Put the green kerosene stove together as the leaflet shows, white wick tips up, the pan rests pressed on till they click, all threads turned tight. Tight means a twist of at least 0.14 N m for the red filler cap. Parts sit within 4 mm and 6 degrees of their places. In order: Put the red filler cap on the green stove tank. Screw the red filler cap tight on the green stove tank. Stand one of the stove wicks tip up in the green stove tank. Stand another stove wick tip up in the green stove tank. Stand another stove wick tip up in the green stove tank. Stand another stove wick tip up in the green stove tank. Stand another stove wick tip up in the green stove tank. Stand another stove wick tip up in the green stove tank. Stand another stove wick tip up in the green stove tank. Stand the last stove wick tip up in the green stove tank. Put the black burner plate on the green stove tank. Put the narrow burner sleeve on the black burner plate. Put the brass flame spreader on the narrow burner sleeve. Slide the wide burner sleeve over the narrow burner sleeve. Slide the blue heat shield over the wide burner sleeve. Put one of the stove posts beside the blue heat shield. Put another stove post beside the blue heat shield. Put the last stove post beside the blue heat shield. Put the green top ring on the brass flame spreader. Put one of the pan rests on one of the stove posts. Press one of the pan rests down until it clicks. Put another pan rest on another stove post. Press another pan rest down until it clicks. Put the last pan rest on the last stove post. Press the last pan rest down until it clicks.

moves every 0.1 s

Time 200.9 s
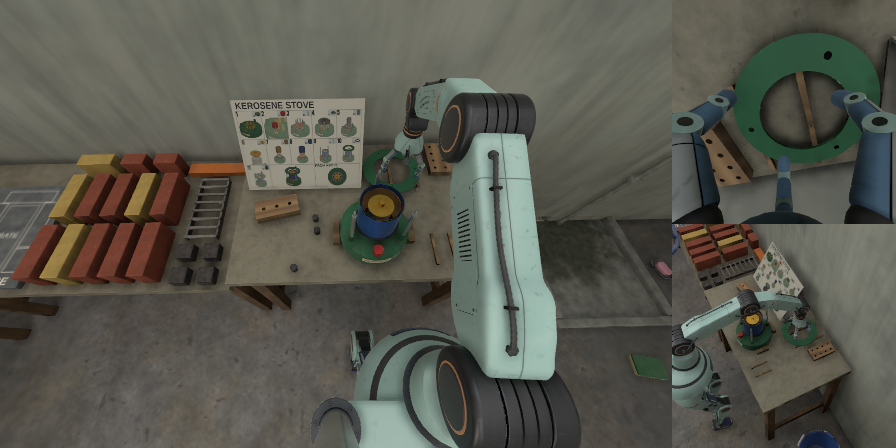C562 R559668400502600498429503571116t500434647i557533647m443533647e554562325 E500562

R500517499493500493500
R499518499494500494500
R499516500497500496500
R500514500
R500512500t500495500i505503500m495503500
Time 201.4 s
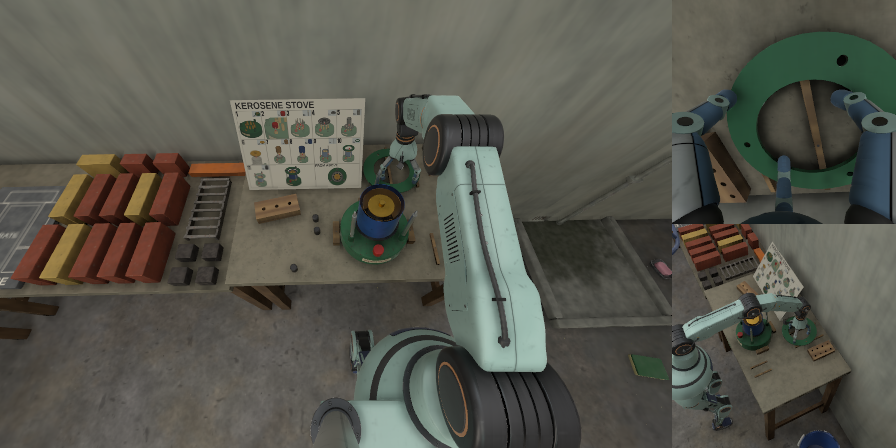C562 R559678399511599490430514570116t500434647i557533647m443533647e551574329 E500562

R500507500500500500500t500489500i509505500m491505500
R500503500
Ri507504500m493503499
Rt500499500i507503499m492503498
Ri509504498m491503498
Ri509503497m490503497
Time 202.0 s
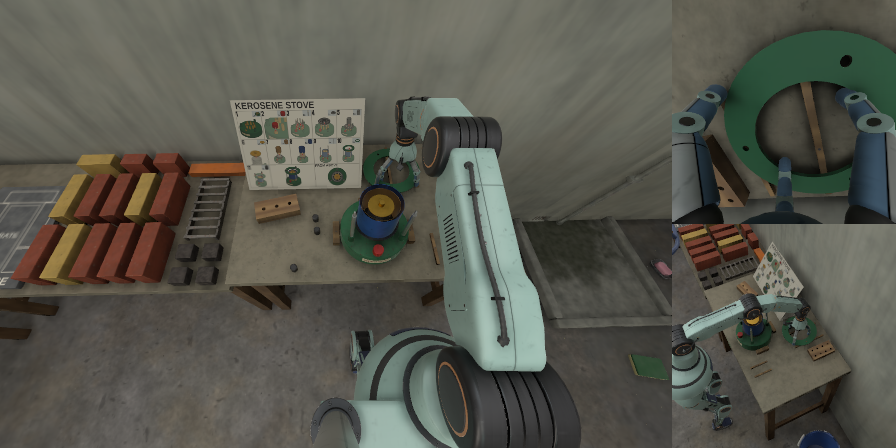C562 R559679400510599490430514570130t500423647i561537649m439537648e552575329 E500562

Ri511503497m489503497
Ri512503496m488503496
R500501500i513503496m487503496
Ri514503495m486503495
Rm485503495
Ri516503494m484503494
R500500500m483504494
R500495500i518503493m482504493
R500488500i519503493m481504493
R500475500i520503492m480504492
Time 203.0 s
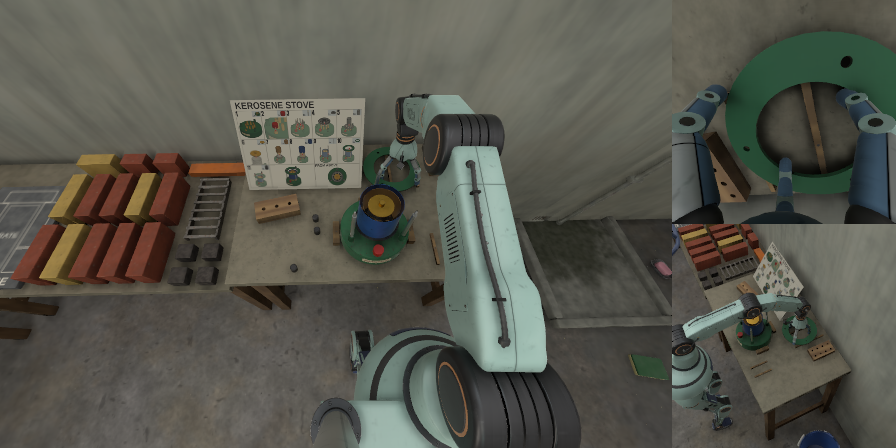C562 R559676399511599490430515570130t500424647i561538648m439538648e551574328 E500562

R500465500i521504492m479504492
R500456500i522504491m478504491
R500452500i523504491
R499449499500501500500i524504491m477504491
R499449497500503500500i525504490m475504490
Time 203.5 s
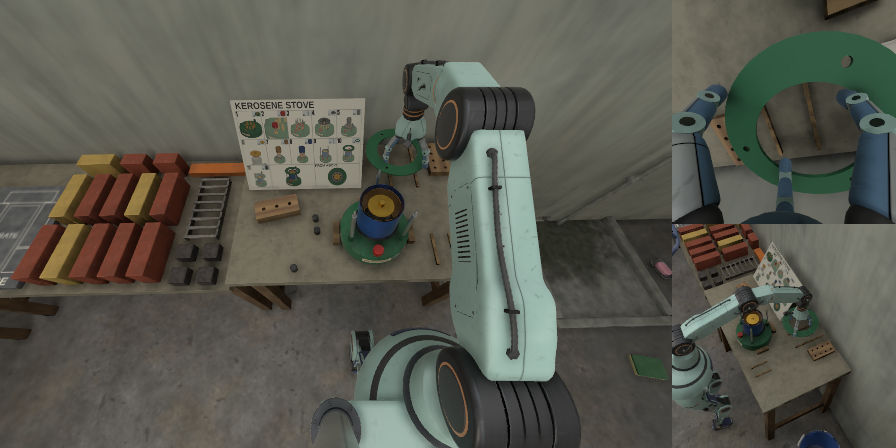C562 R559651399511599490431515571130t500424647i561538648m439538648e551559324 E500562

R498449494500506501500i526504490
R496450489500507501500i527505489m474505489
R493455481500507500500i528505489m473505489
R490458474501508500500i529505488m472505488
R487464468501508501500i530505487m470505487
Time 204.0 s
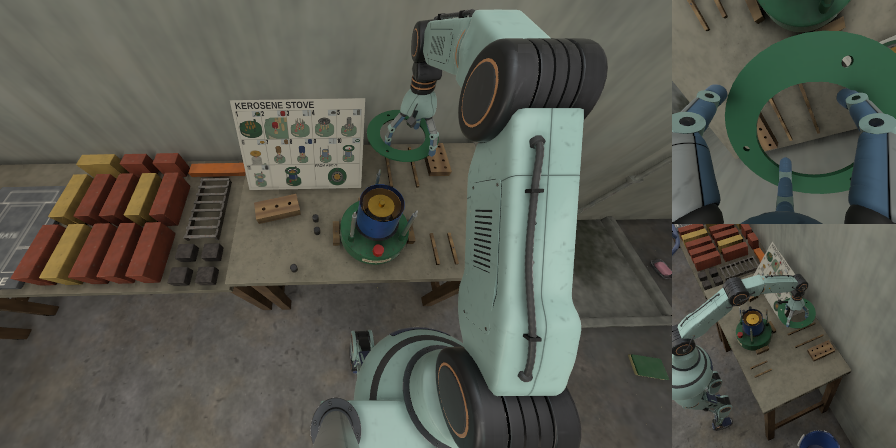C562 R556629391510599490440514579131t500424647i561538648m439538648e550540314 E500562

R486469463500508501500
R485475459500508501500i531505486m469505486
R484480457500508501500i532505486m468505486
R483485455500507501500i533505485m467506485
R482489454500508500500i534505484m466506484
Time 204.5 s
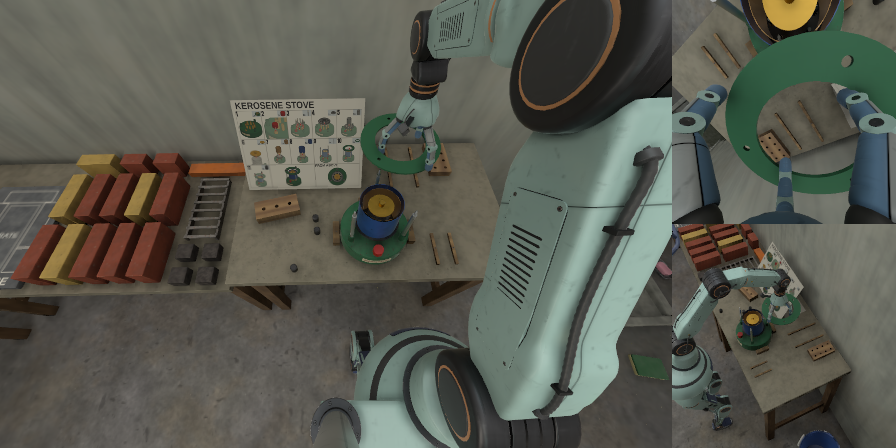C562 R546616367507599490453512588131t500423647i561538648m440538648e548520295 E500562

R482494453500508500500m465506483
R482497453500508501500i535506483m464506483
R482500453500508501500i536506483m463507482
R482503453500507501500i536506482m462507481
R483507454500507501500i537506482m461507481
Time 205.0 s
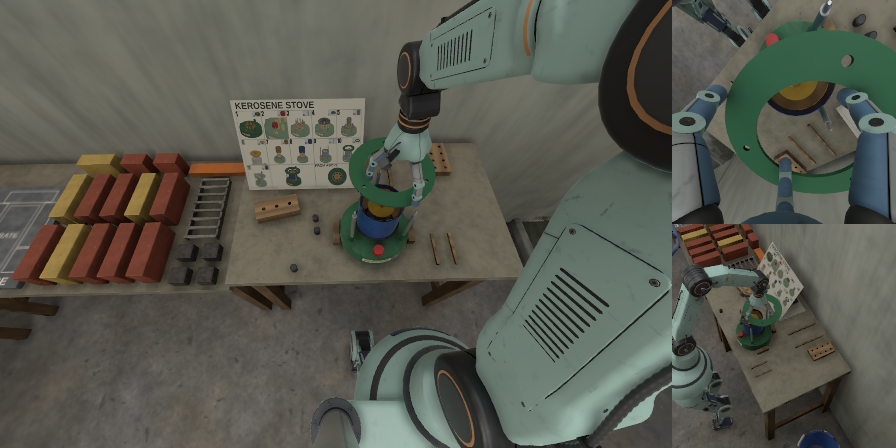C562 R536616341505599490466511594130t500423647i562538648m440537648e546508276 E500562

R484509459500507501500i538506481m460508480
R489510471500506501500i538507480m459508479
R493509482500504501500i539507479m458508478
R497506492i540507479
Ri542508478m457508477
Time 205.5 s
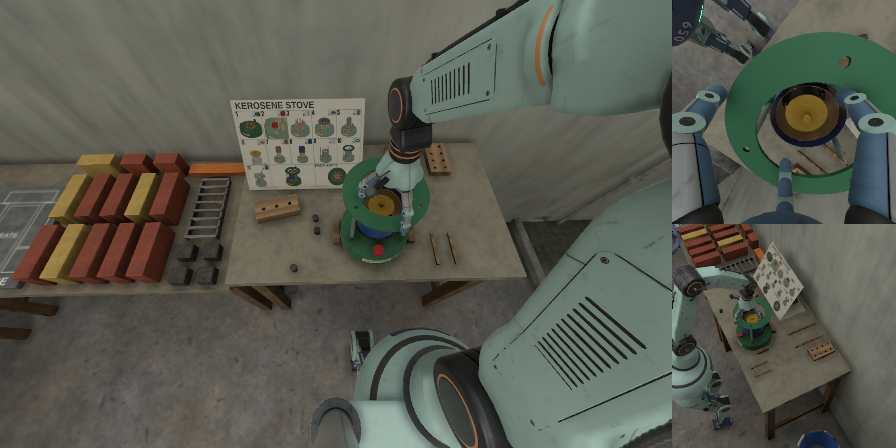C562 R532621330503599490474510596131t500423647i560537648m438538648e546505268 E500562

Ri543508477m457508476
Ri544509476m457508475
Ri544509475m456508474
R500502500499500500500i545509475
R500506501i546509474m455508473
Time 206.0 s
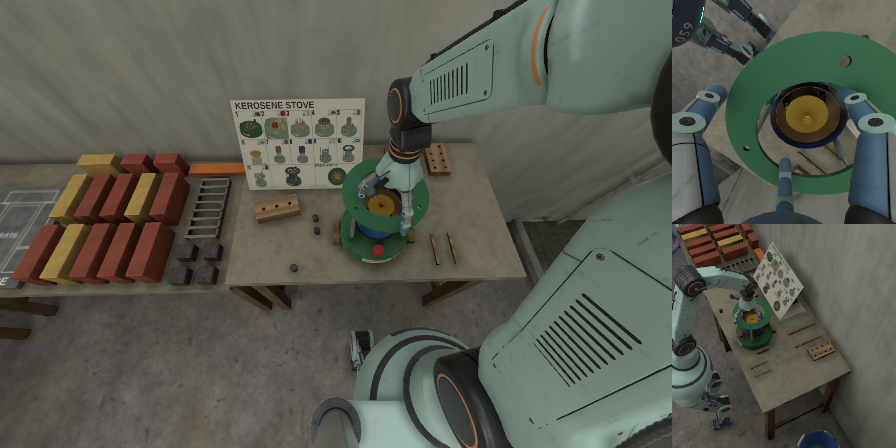C562 R532621330503599489474511596131t500423647i561537648m439538648e546505269 E500562

R499508501498501500500i546510473
R499508501i546509473m454508473
R500507500499500499500m453509473
R500506500
Ri546508472m452509472
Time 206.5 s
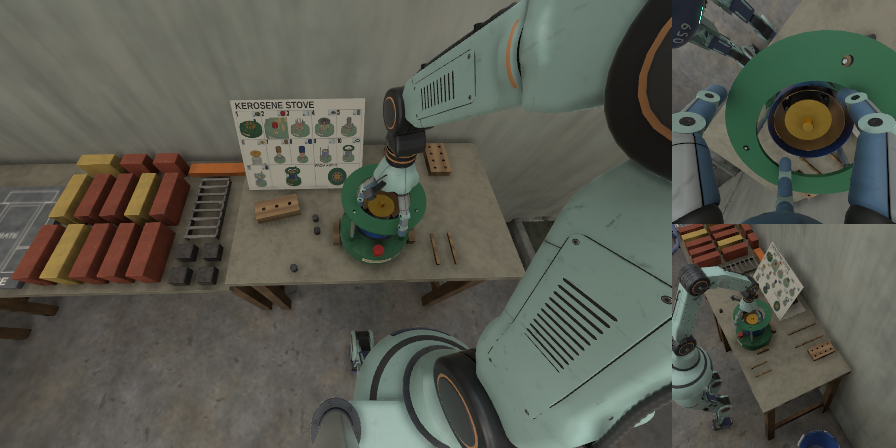C562 R532626330504599486474514596131t500423647i562538648m440537648e545507274 E500562

R500500500m452508472
hold
hold
Ri547509472
R500500500501500501500
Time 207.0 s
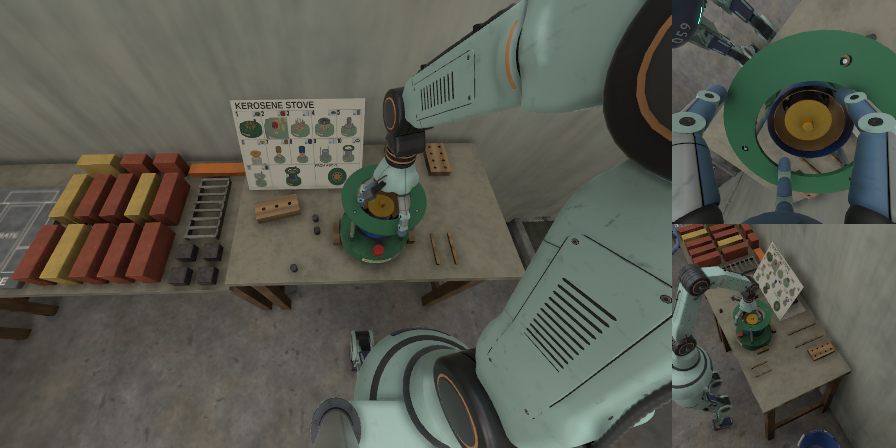C562 R532626330504599486474514596130t500423647i561536648m439536648e545507274 E500562

R501503500502499501500m452508472
R501505500i547509472
R501506500
R500505501501500500500t500513500i508497496m492497496
Rt500505501i504499499m497500499
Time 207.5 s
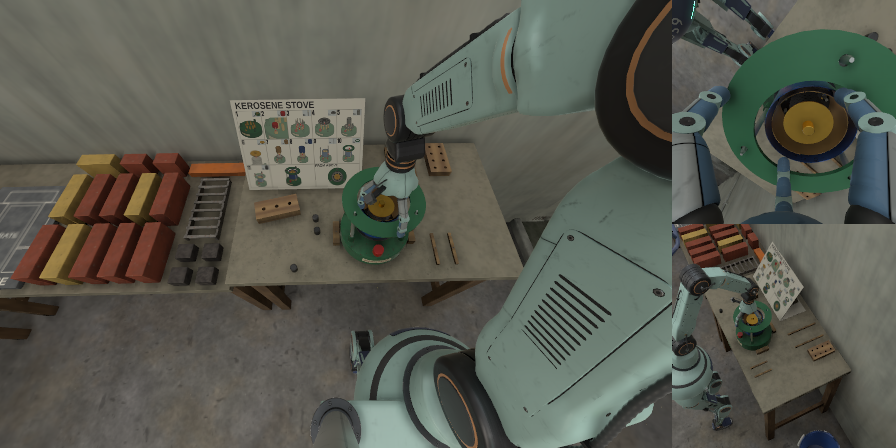C562 R532629330504599488473512596123t500430647i560534648m439533648e545508275 E500562

Rt500507501i496497501m505497501
R500498500t500508501i489495501m512495501
Ri488494501
Rm509496500
Rt500506499i493497499m506497499
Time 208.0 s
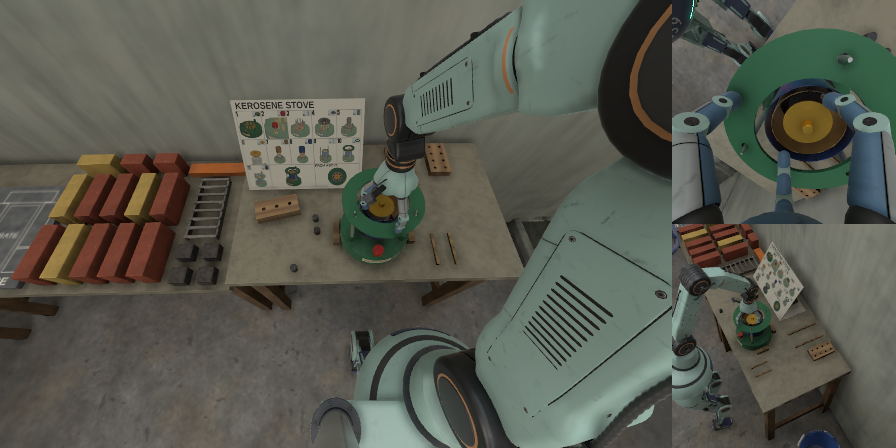C562 R532629330504599488473512596101t500439648i550528649m451528649e545508275 E500562

Rt500495498i504503498m496502498
R500496500t500496498i507504498m492504498
R500489499
R499483499t500514500i492495499m509495499
R498479499t500517501i491495500m510495500
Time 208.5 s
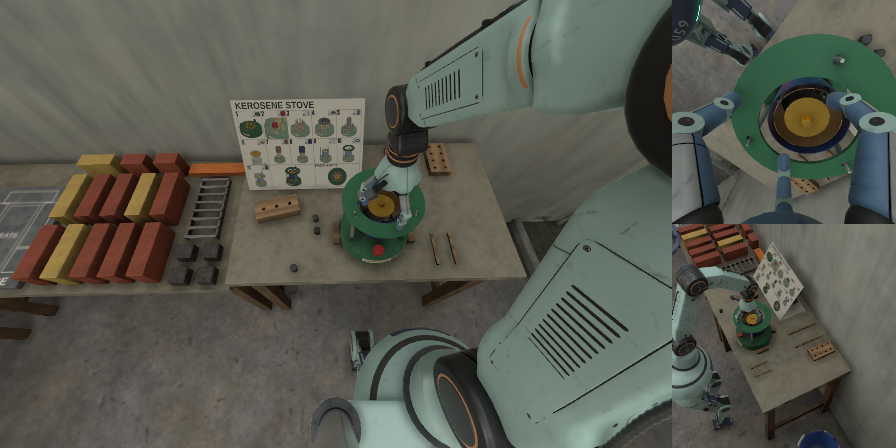C562 R532623330504599489473512596098t500444647i550529647m451528647e545506272 E500562

R489481497t500514500i490495500m510494500
R476486492501500500500t500505500i490494500m510494500
R467492489i490494500m510494500
R463496487501500501500t500501500i490494500m510494500
R461500487501500501500t500511500i489494500m511494500
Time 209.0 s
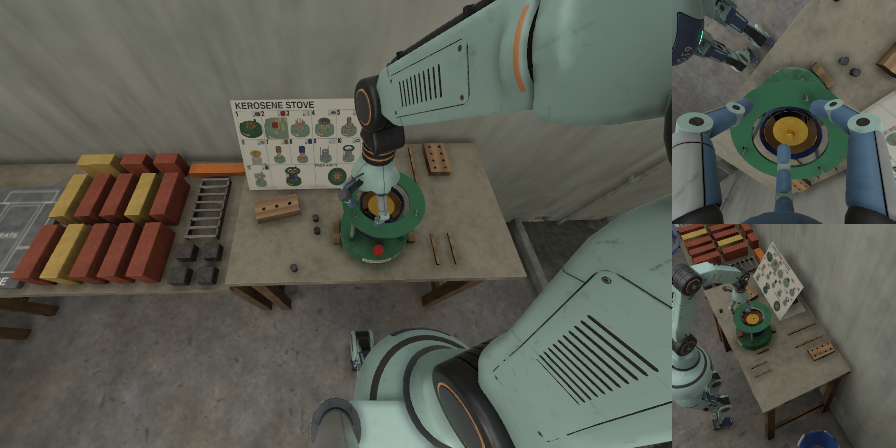C562 R517618325504600491473510596069t500453647i535520647m465520647e544504266 E500562

R462503487501500501500t500512500i489494500m511494500
R462506487501500501500t500512500i489494500m510494500
R463507488501501501500t500513500i495497500m505497500
R463510488501500501500t500506500i496497500m504498500
R464514488501500501500t500506500
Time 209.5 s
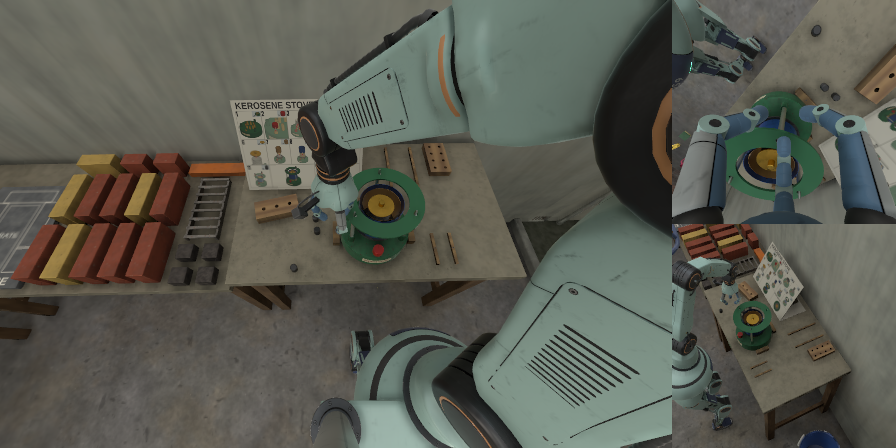C562 R496622318503600493473508596041t500471647i524514647m476514647e537506267 E500562

R464517488502500502500t500503498i494497498m505497498
R466519489t500502500i499500500m501500500
R468521490501500501500t500501500
R470524491501500501500
R473528491501500501500i501500500m499500500
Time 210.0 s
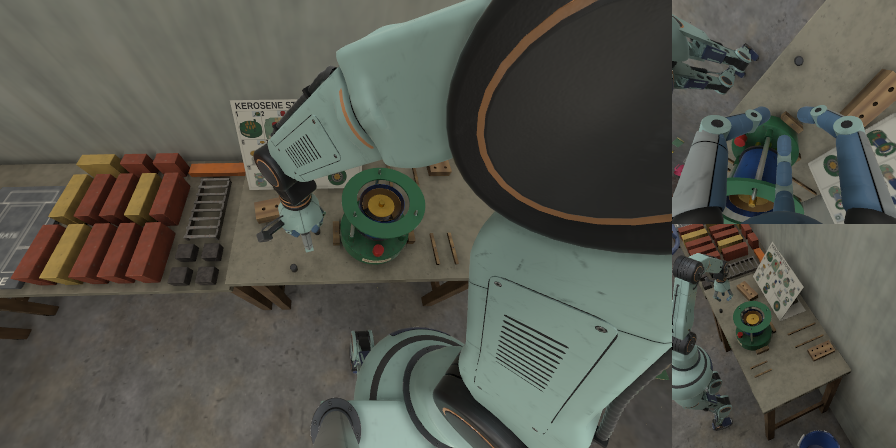C562 R478634313502600496473505596037t500473647i523513647m478513647e526510273 E500562

R475531491502500501500
R478532493
R481535494501501502500
R485537495502501502500
R488538496
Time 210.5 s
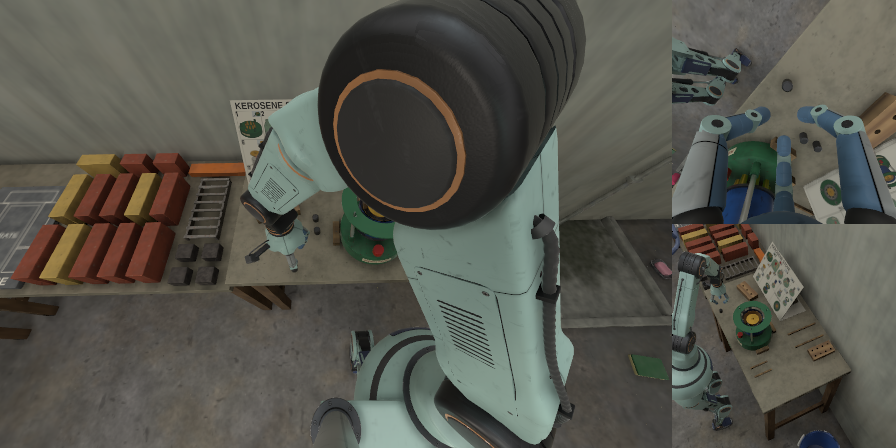C562 R468653309501600498474502597037t500474647i523513647m477513646e512519279 E500562

R491539497
R494539498502500501500
R497534499
R499525499
R500514500
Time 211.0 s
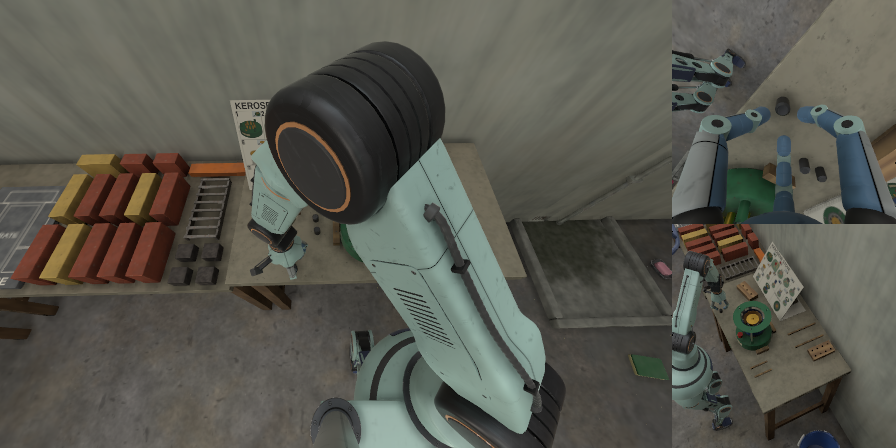C562 R466670308500600500474500597037t500474647i523513647m477513646e502530286 E500562

R500506500
hold
R500500500
hold
R500502499
R499504498
R499509497
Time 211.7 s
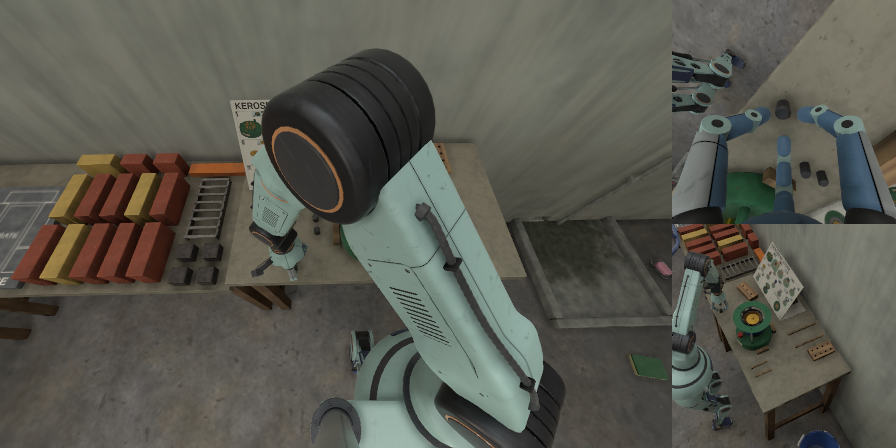C562 R465672308500600500474500597037t500474647i523513647m477513646e500532287 E500562

R500514498501500500500
R500516499t500505500i495498500m504498500
R500512500
R500507500t500505500i495497500m504498500
R500503500t500505500i495497500m504498500
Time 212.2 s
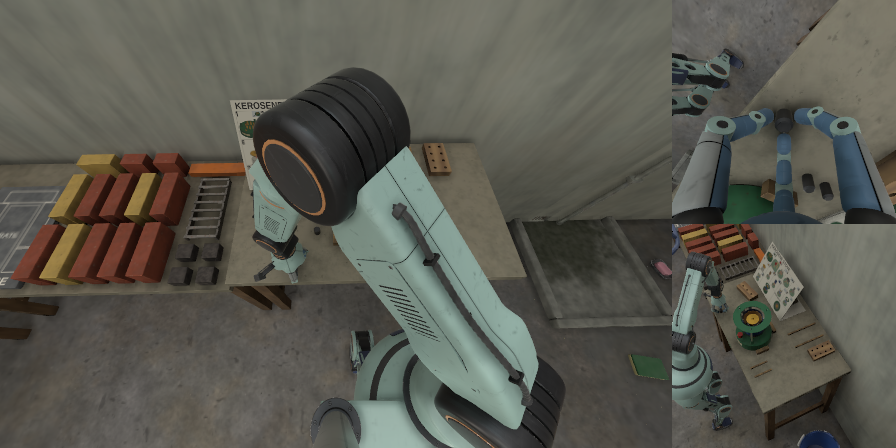C562 R465678307500600501474499597028t500478647i519511647m481511646e497536289 E500562

Rt500505500i496497500m504498500
Rt500505500i495497500m504498500
Rt500505500i495497500m504497500
Rt500500499i499500500m504497500
Rt500504498i494496497m505497498
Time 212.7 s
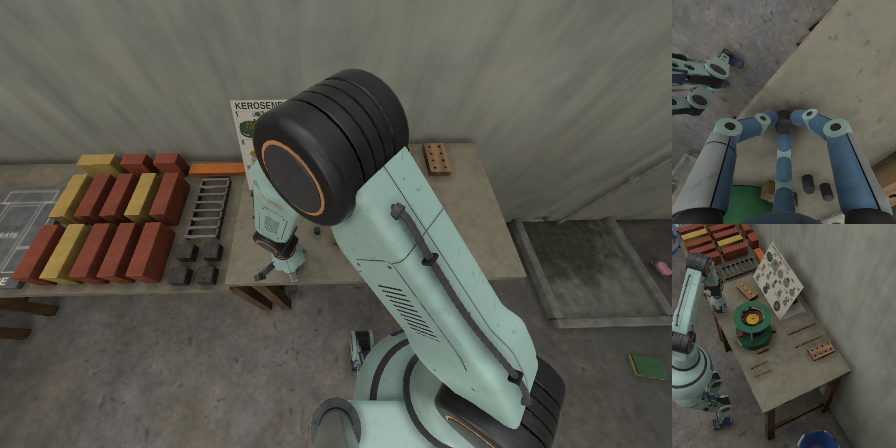C562 R465678307500600501474499597019t500483647i515509648m484509647e497536289 E500562

Rt500511495i487492492m512493493
Rt500513494i485491490m514493491
R500496500i485491491
R500489500i486491492
R501478500m513493493
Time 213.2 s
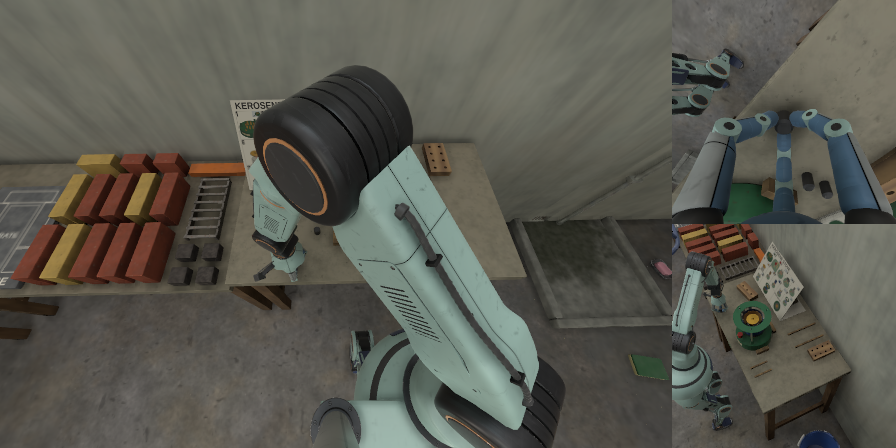C562 R465676307500600501474499597016t500484646i514508646m486508646e498535288 E500562

R504465501
R509456502
R515452503t500513494i484490491m515492492
R522452505t500514493i482488489m517491490
R527455507t500516492i480487487m519489489
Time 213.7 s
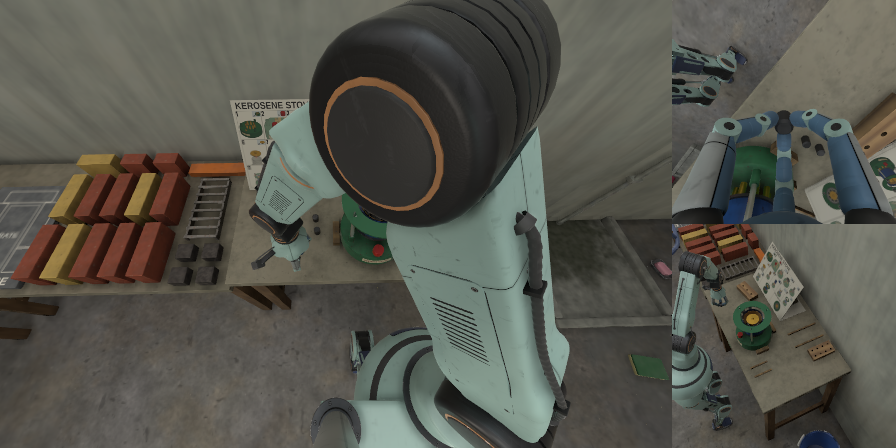C562 R472653309499600501474499597016t500484646i514508646m486508646e513519279 E500562

R531458508
R536460509
R539464509m518490489
R541466511
R543469511
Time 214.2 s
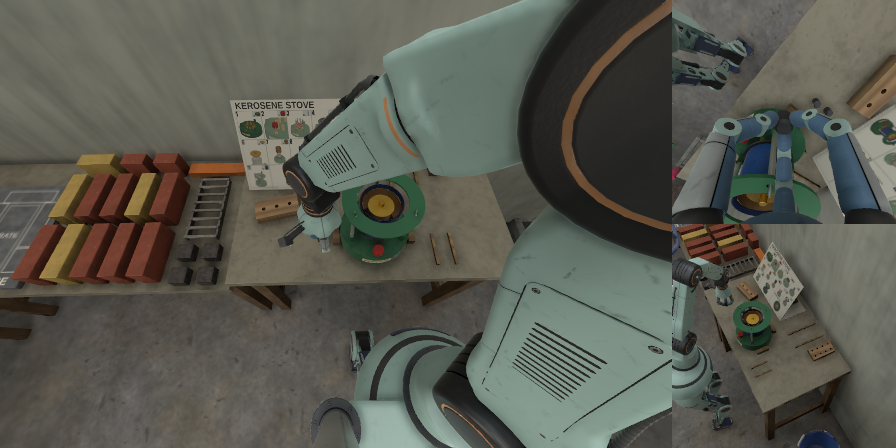C562 R491632314499600501474499597016t500484646i514508646m486508646e533507268 E500562

R544472511
R546474512
R548476512
R550479513
R550482513
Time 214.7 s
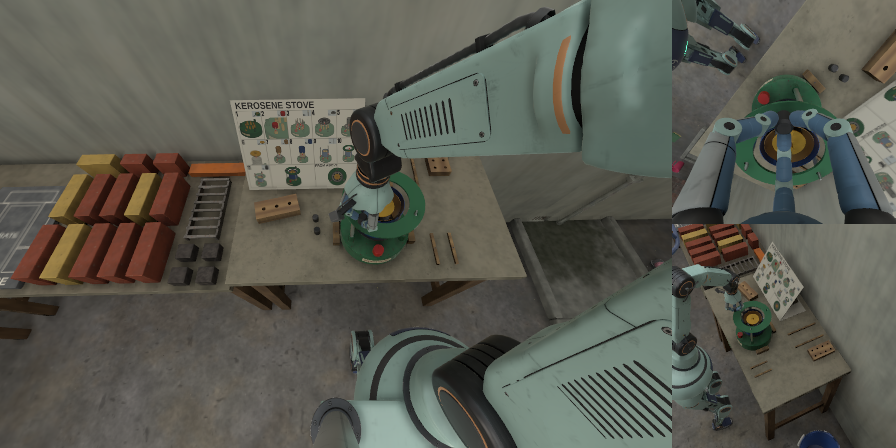C562 R517618320499600501474499597016t500484646i514508646m486508646e546502257 E500562

R550484513
R550487514
R550492514
R550499513
R539505510
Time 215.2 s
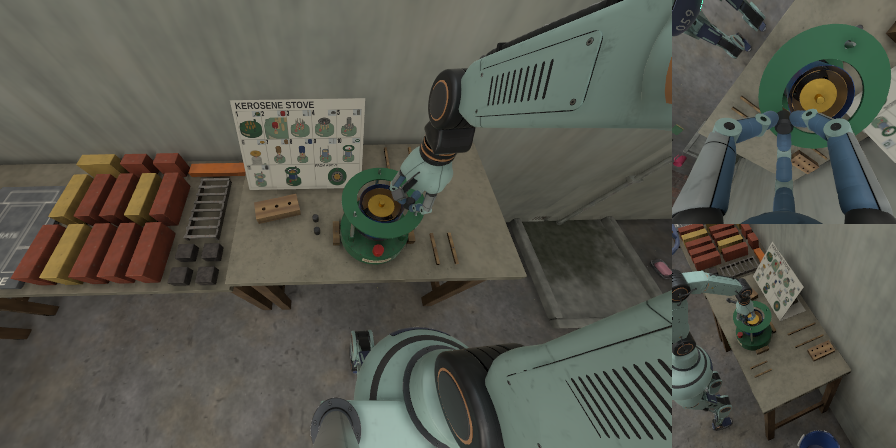C562 R541613326499600501474499597016t500484646i514508646m486508646e550501254 E500562

R524510507
R511510504
Rt500513493i483489489m515491491
R501501501t500511495i486490492m512493494
hold
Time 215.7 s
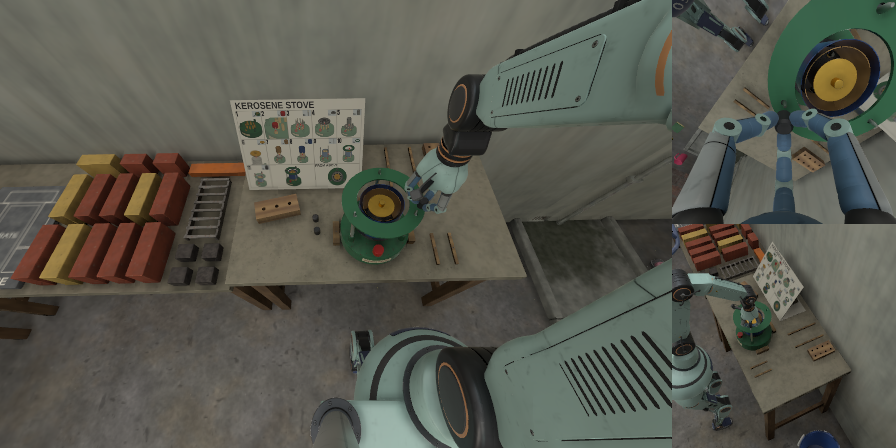C562 R550616328500600501474499597016t500484646i514508646m486508646e551502257 E500562

hold
R499505500
R498510500
R498513500
R498513500
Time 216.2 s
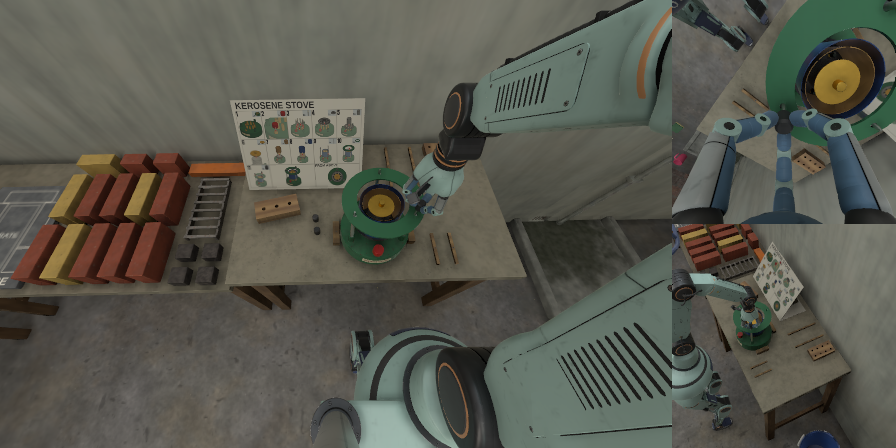C562 R550619328500600501474499597017t500484646i514508647m486508646e551502260 E500562

R499511499
R500508499
R500504500
hold
R500500500
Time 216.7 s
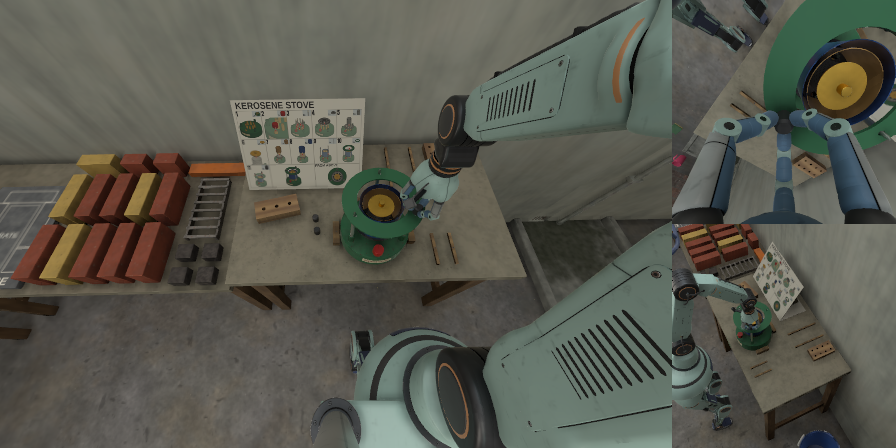C562 R549623328500600501474499597017t500484646i514508647m486508646e551503262 E500562

hold
R500500500
R500503500
R500505500t500509496i489493494m509494495
R500504500t500503499i496497499m503498499
R500502500t500499500i501500500m499501500
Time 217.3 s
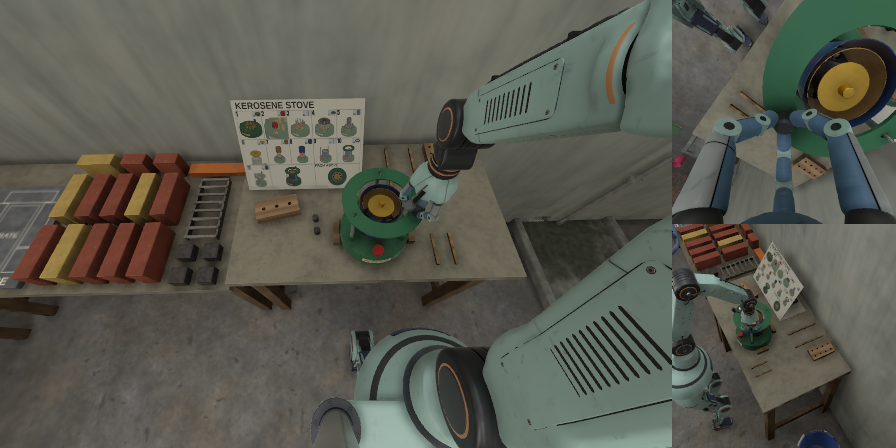C562 R549625328500600501474499597018t500483647i514508647m485509646e550503263 E500562

Rt500497500i503501500m498502500
R500501500t500495500i504502500m496503500
R500496500t500492500i508504500m493504500
R500491500t500504500i496498500m503498500
R500489500t500505500i495497500m503498500
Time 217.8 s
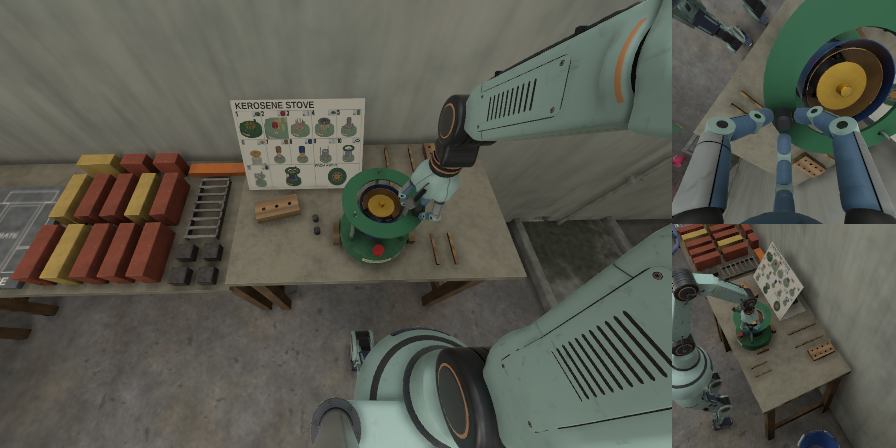C562 R549622328500600501474499597025t500480647i518510647m482511647e551503262 E500562

R500490500i495497500
R500494500499500500500t500506500i494497499m504497500
Rt500505500i494497499m504498500
Rt500505500m504498500
Rt500505500i496498500m504498500
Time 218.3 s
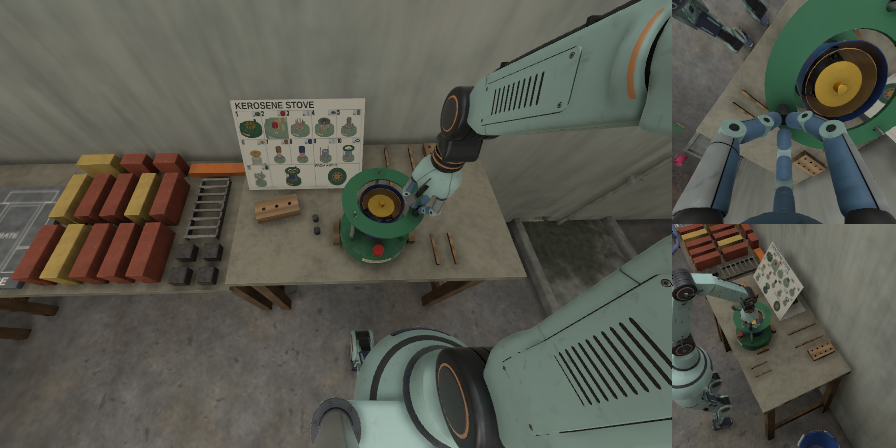C562 R549620328500600500474500597009t500488647i509505646m487508646e551502260 E500562

Rt500505500i496498500m504497500
Rt500505500i496498500m504497500
Rt500505500i496498500m504497500
Ri496498500m505498500
R500503500m505497500
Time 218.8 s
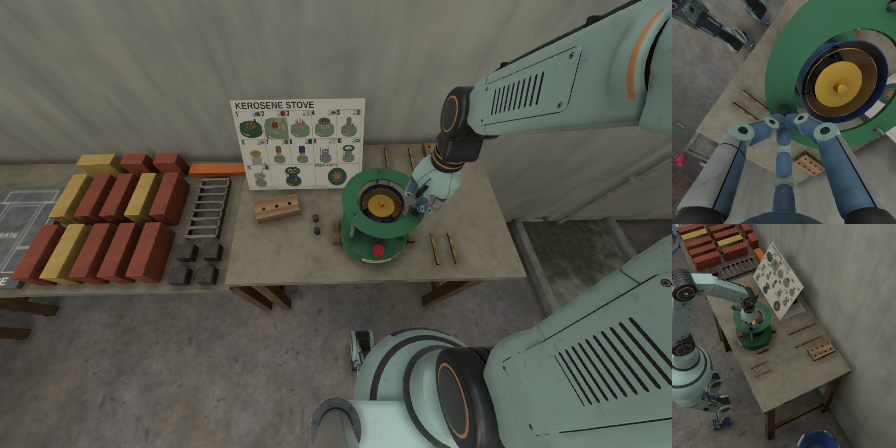C562 R549620328500600500474500597000t500493648i506505648m492505647e551502260 E500562

R500506500t500504498i496497498m503498498
R500510500t500509495i491494494m509495494
R500515500
R500517500t500509496i491494495
R500519500m509494496
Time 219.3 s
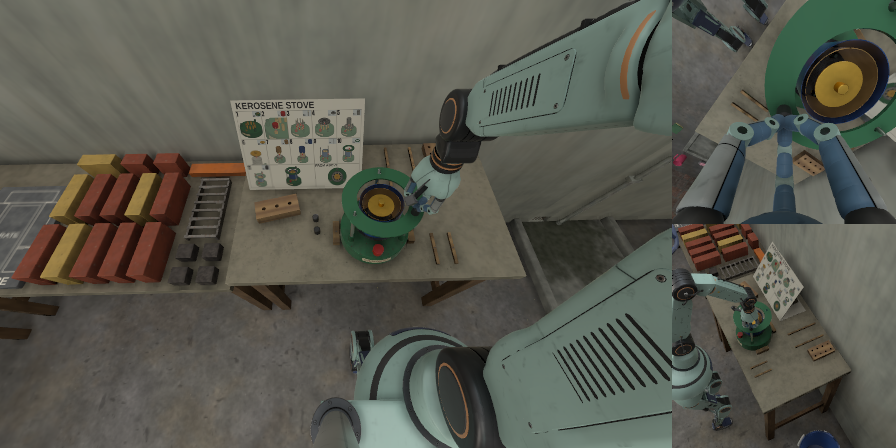C562 R549621329500600501474499597000t500494647i505504646m492506647e551503262 E500562

hold
hold
R500512500
R500504500t500507497i493494496m508494496
R499493501t500501498i499498498m503497497
R495483501t500489499i509504499m492503499
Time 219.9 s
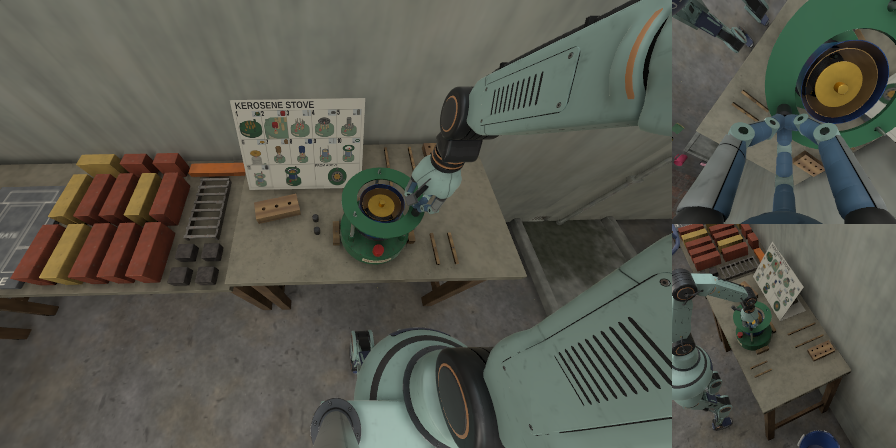C562 R549620328500600500474500597000t500494647i506504647m493505647e551502260 E500562

R481480503t500481500i516508500m485508500
R465483506t500482500i516509500m485508501
R453488509m490506501
R448493511
R447499511
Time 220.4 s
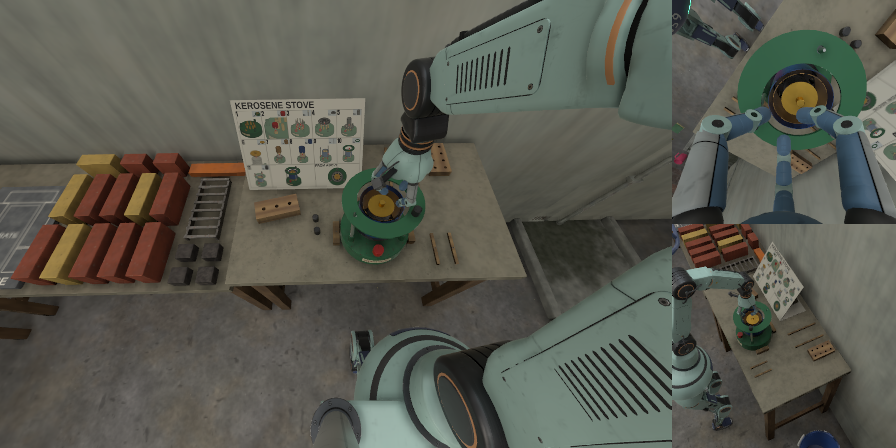C562 R530612332501600500474500597036t500474647i522513646m478513647e548502260 E500562

R446504510
R446510510
R447516510
R450524510
R455530509
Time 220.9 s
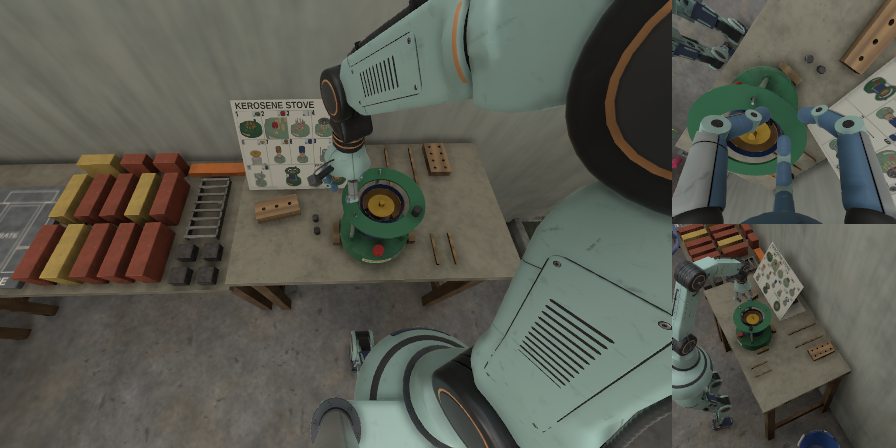C562 R502619337501600500474500597037t500474647i523513646m477513647e537508273 E500562

R460537508
R466543507
R473548506
R480552505
R487554503
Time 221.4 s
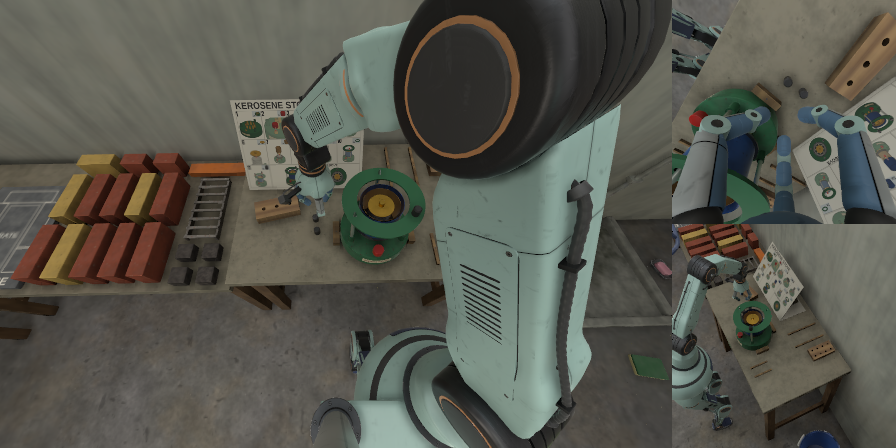C562 R486639340501600500474500597037t500473647i523513646m477513647e523520288 E500562

R492556502
R497553501
R500550501
R501536500
R501523500
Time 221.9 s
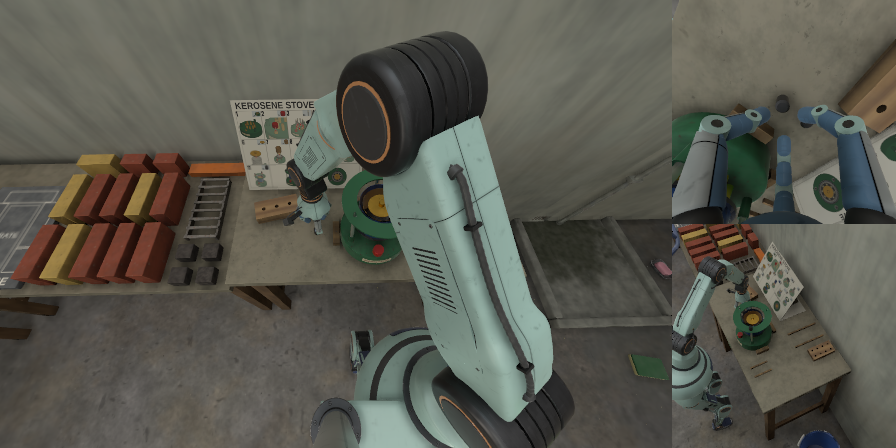C562 R482668341500600500474500597037t500473647i523513646m477513647e514535300 E500562

R500511500
R500504500
hold
hold
R500506498
